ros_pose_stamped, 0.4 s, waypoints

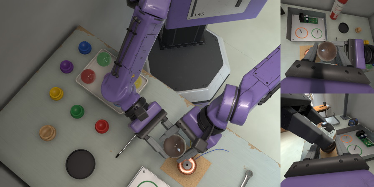R 553 -234 142, 76 57 -30, 60 -80 1, 51. L 560 -232 177, 24 -60 -76, -84 -52 14, 59. Camera 657 -332 971, -30 4 -95, 14 99 0
right_pose: {position: {x: 0.5530, y: -0.2336, z: 0.1424}, orientation: {x: -0.764, y: -0.259, z: -0.561, w: 0.186}}
right_gripper: {position: 0.0507}
left_pose: {position: {x: 0.5603, y: -0.2317, z: 0.1769}, orientation: {x: 0.832, y: -0.435, z: 0.263, w: 0.222}}
left_gripper: {position: 0.0591}

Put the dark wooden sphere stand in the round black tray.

right_pose: {position: {x: 0.5526, y: -0.2340, z: 0.1438}, orientation: {x: -0.763, y: -0.259, z: -0.563, w: 0.186}}
right_gripper: {position: 0.0407}
left_pose: {position: {x: 0.5598, y: -0.2294, z: 0.1803}, orientation: {x: 0.832, y: -0.435, z: 0.262, w: 0.222}}
left_gripper: {position: 0.0741}
